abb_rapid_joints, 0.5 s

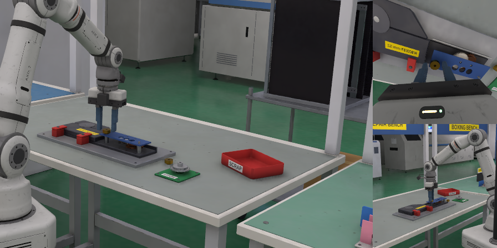R joints -26 15 111 0 55 168, 469 201 73, -2 -1 -100, 62 -78 0, 37. Torso joints 385. Camera -448 -1467 592, 57 78 -25, 81 -58 5
MoveAbsJ [-26.2,14.6,111.2,-0.1,55.2,167.7], vmax, fine, tool0;
g_MoveTo 37.1;
Set_torso [385.3];

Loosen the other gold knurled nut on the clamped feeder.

MoveAbsJ [-26.2,15.2,111.7,-0.1,54.1,167.7], vmax, fine, tool0;
g_MoveTo 0.1;
